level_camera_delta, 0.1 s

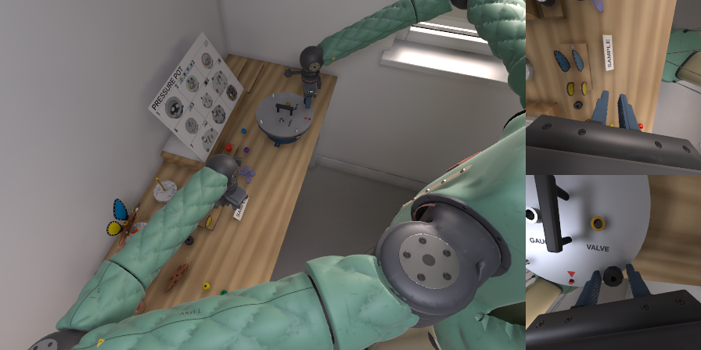R 144 957 908, 0 100 0, -1 0 100, 44. L -135 893 416, 0 100 0, 82 0 -57, 18. Base. Camera 1073, -4 86 50, 100 4 0

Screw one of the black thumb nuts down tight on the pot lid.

R500500499501445501501 L500500500500500500500 B500500500
